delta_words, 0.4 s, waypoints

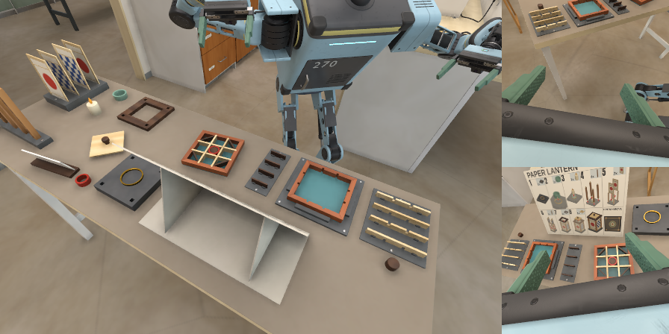R -64 277 672, -8 58 -81, -98 9 16, 110. L 681 423 755, -70 52 -49, -47 17 86, 110. Base. Camera 623, 1 75 66, 100 -1 0

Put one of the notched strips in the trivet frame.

R right 1 down 1 near 3 tipaway 0 L right 1 down 1 near 3 tipaway 0 B522501500
